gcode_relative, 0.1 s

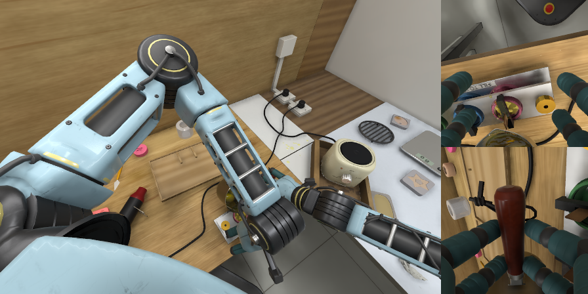R 423 31 103, 35 70 -62, -41 -48 -77, 15, tips 18 -16 131, 19 15 130, -19 14 130, -19 -13 131. L 257 14 106, 10 10 -99, -68 73 1, 70, tips 19 43 131, 19 -43 131, -19 -43 131, -19 43 131. Base. Head 26 51. Camera 122 32 627, 56 27 -78, 44 -90 0

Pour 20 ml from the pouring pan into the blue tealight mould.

T1 G91 G1 X0.0 Y0.0 Z0.0 A0.4 B-0.4 C0.0 S0.5
T2 G91 G1 X0.0 Y0.0 Z0.0 A0.0 B0.0 C0.0 S69.7
